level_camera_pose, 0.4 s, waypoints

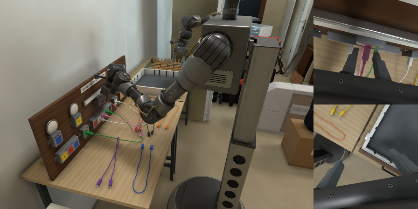R 153 470 1477, -23 97 -11, -45 -1 89, 101. L -303 558 1054, -43 89 12, 26 0 96, 32. Base. Camera 1572, 0 49 87, 100 0 0
R538618619477597489455499589101 L424639513457589512526500596032 B500500500

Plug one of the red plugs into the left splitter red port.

L443628501440578516527500596032
